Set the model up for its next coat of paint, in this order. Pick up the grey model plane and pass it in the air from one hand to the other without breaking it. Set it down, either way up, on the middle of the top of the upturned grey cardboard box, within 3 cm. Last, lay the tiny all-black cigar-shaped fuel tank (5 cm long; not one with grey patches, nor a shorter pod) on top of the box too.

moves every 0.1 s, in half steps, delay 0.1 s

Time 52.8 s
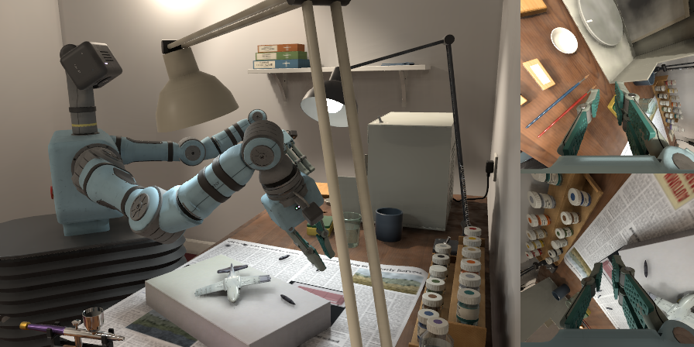C513 R527577447541587527418548470015e457560452 L535580624563569465534434433025e445562629

done
